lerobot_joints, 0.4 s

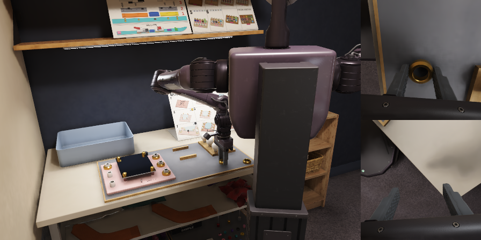R joints 95 38 -110 110 -73 -1 79, 427 -140 921, 0 0 -100, 99 -14 0, 69. L joints 76 43 -111 113 -65 -22 93, 349 157 811, 0 0 -100, 90 44 0, 38. Torso joints 773. Base. Camera -868 169 1459, 93 14 -34, 14 -99 -4
{"right_j1.pos": 95.4, "right_j2.pos": 37.6, "right_j3.pos": -109.9, "right_j4.pos": 109.6, "right_j5.pos": -72.8, "right_j6.pos": -1.4, "right_j7.pos": 79.2, "right_grip.pos": 63, "left_j1.pos": 75.5, "left_j2.pos": 43.2, "left_j3.pos": -110.6, "left_j4.pos": 113.2, "left_j5.pos": -65.2, "left_j6.pos": -21.6, "left_j7.pos": 93.1, "left_grip.pos": 34, "t1.pos": 773.0, "forward.pos": 0.0, "left.pos": 0.0, "turn_left.pos": 0.0}

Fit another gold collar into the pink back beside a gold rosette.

{"right_j1.pos": 95.4, "right_j2.pos": 37.6, "right_j3.pos": -109.8, "right_j4.pos": 109.7, "right_j5.pos": -72.9, "right_j6.pos": -1.5, "right_j7.pos": 79.4, "right_grip.pos": 63, "left_j1.pos": 82.8, "left_j2.pos": 54.9, "left_j3.pos": -107.9, "left_j4.pos": 126.4, "left_j5.pos": -72.6, "left_j6.pos": -17.5, "left_j7.pos": 100.5, "left_grip.pos": 26, "t1.pos": 773.2, "forward.pos": 0.1, "left.pos": 0.0, "turn_left.pos": 0.0}
